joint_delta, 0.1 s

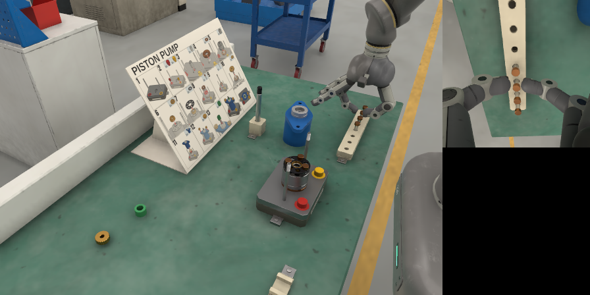R joints 93 41 27 107 -41 45 -46, 226 -503 81, 0 -1 -100, 97 -24 0, 14, tips 0 -20 158, 30 122 159, 0 17 160, -30 125 157. Torso joints 840. Base. Camera 270 418 609, 30 -73 -61, -93 -37 -1

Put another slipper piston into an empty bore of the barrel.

R493524490489497490504501t500500500i500503497m500500500r500500500
